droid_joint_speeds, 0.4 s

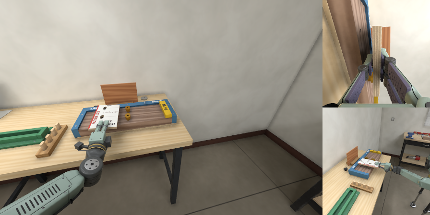R joints -85 96 104 134 19 -45 -15, 792 94 95, 100 -10 -1, 0 -8 100, 11. Torso joints 559. Base. Camera 242 -27 492, 82 -26 -52, -30 -95 0

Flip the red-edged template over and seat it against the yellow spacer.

[0.11, 0.54, -0.14, 0.11, -0.28, -0.19, 0.91, 1.00, 0.001, 0.000, 0.000, 0.000]
